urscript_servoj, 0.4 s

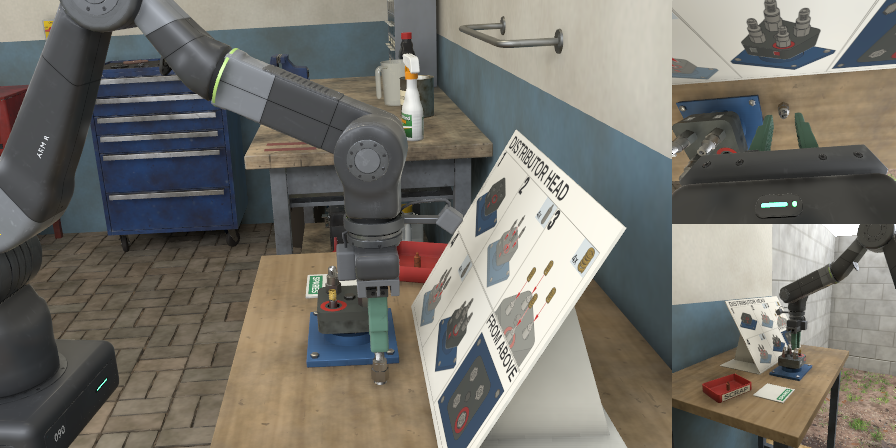R joints 1 42 72 0 66 -10, 619 -73 67, 0 0 -100, 15 -99 0, 30. Torso joints 399. Base. Camera 713 -873 475, -16 94 -31, 99 15 -5
servoj([0.0149, 0.7300, 1.2566, 0.0049, 1.1545, -0.1688])
rq_move(184)
set_torso([0.399])
set_base([0.000, 0.000, 0.0000])

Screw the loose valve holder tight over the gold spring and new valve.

servoj([0.0147, 0.7402, 1.2672, 0.0040, 1.1329, -0.1725])
